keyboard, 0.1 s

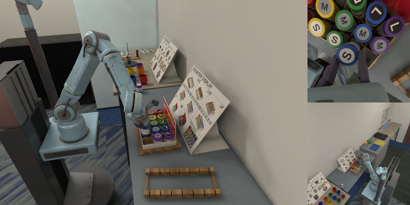R -51 589 748, 25 91 34, 82 -2 -57, 42. Base. Camera 694, -2 52 85, 100 4 0

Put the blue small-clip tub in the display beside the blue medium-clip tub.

> f10 x9
